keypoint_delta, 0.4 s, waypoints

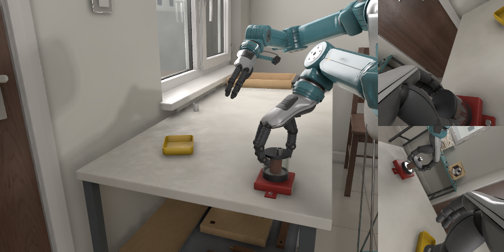R 126 194 915, -41 91 -8, -27 -21 -94, 44, tips 15 17 124, 21 77 125, 4 77 125. L 182 277 633, 0 100 1, 93 0 38, 49, tips 17 -14 124, 22 -79 125, 4 -78 125. Base. Camera 350, -1 30 95, 100 4 0

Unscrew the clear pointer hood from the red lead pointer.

R500500500499499495501501504t500500500i500500500m500499500 L500500500486500495514500505t499471493i499518497m500510498
